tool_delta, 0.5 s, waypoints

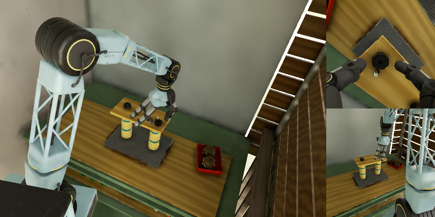R 74 782 872, -1 100 0, -94 -1 -34, 53, tips 0 -39 176, 30 122 159, 0 37 178, -30 122 159. Camera 1062, 8 64 77, 99 -12 0

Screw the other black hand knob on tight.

R500500518500500498501t500500500i500503497m500500500r500504496
